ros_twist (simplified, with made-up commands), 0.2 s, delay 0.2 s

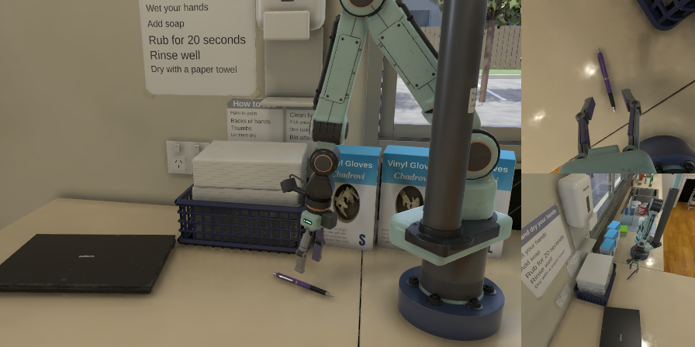R 192 157 63, 13 5 -99, 34 -94 -1, 46. Camera -436 658 481, 81 -51 -30, -54 -84 -1

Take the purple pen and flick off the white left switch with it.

twist: {linear: {x: -0.003, y: 0.004, z: -0.077}, angular: {x: 0.08, y: -0.17, z: -0.04}}
gripper: {position: 0.030}
